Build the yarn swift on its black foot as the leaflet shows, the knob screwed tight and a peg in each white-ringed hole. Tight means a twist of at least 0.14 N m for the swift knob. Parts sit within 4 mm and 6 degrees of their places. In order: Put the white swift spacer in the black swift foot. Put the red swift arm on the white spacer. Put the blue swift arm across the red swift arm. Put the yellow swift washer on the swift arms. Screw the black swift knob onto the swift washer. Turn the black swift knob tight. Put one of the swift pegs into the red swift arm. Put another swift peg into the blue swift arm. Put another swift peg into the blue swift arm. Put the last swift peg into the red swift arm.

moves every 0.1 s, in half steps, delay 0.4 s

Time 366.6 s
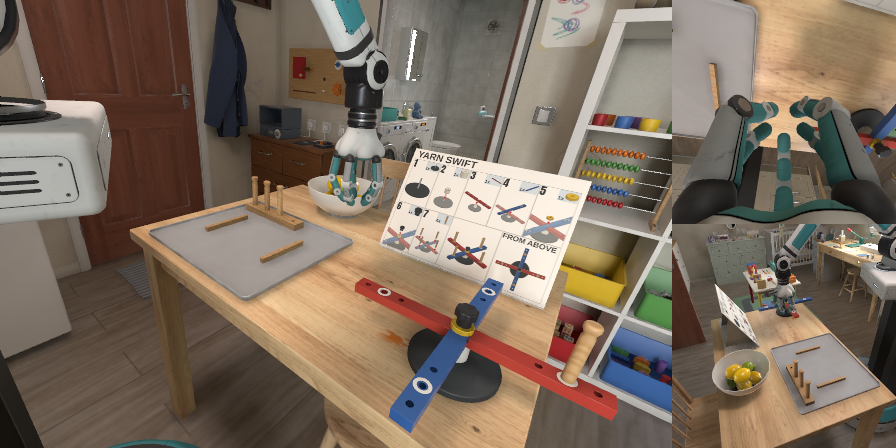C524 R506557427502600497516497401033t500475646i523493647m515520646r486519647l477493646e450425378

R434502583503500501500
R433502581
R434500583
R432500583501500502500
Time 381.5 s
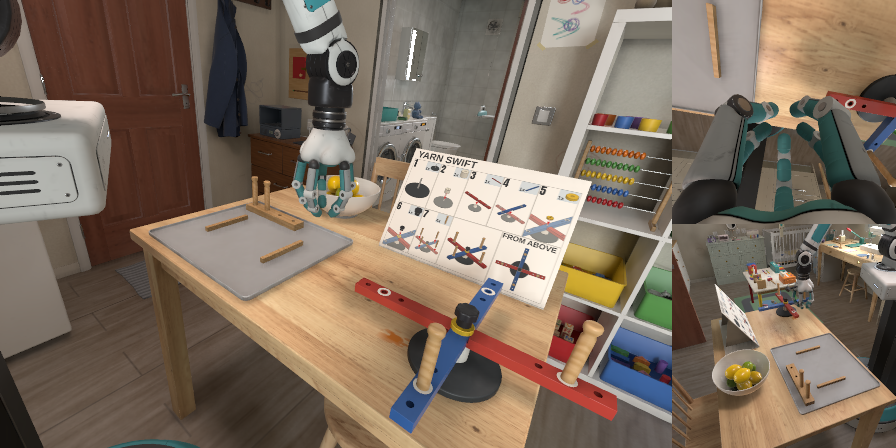C524 R490556406500600499516499401033t500476646i524493646m515520647r486520646l477492647e441414368

R456502590
R455502592
R455502592
R454502591
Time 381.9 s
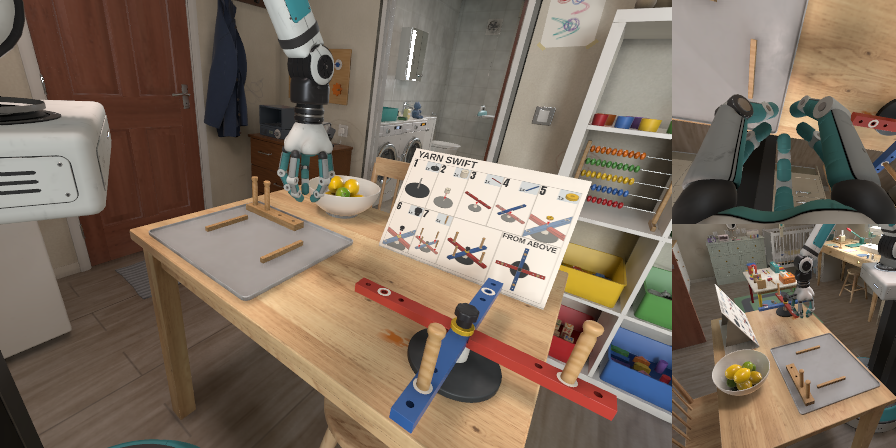C524 R480557427500600499516499401033t500476646i524493646m515520647r486520646l477492647e437417378

R454500591502500499500
R454500591
R454500591
R454502591
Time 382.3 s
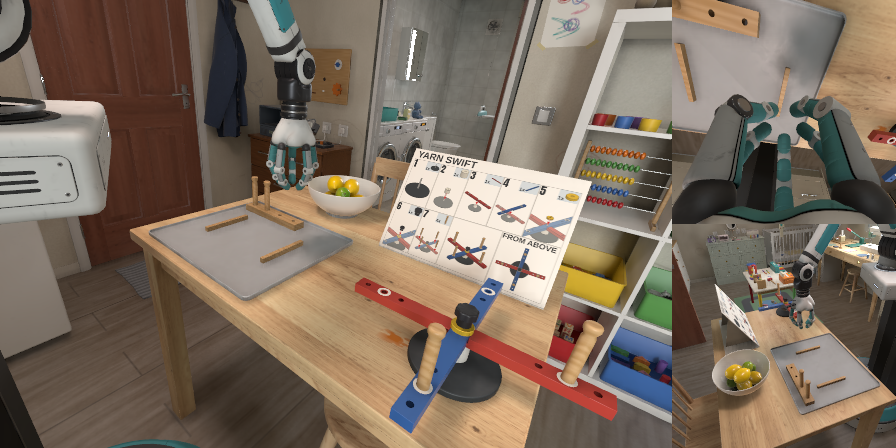C524 R470558448500600499516499401033t500476646i524493646m515520647r486520646l477492647e433423388

R455502592
R457502591
R457504587
R457512582
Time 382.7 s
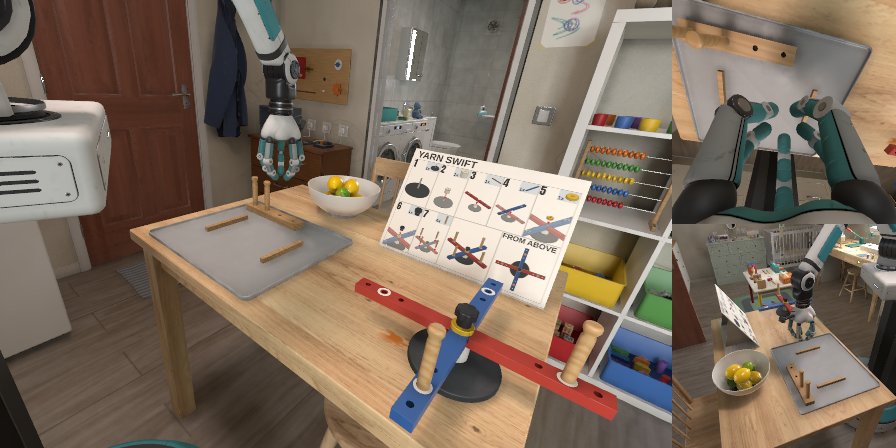C524 R460558469501600499516499401033t500476646i524493646m515520647r486520646l477492647e429431399

R467520564
R482526536
R493520513
hold
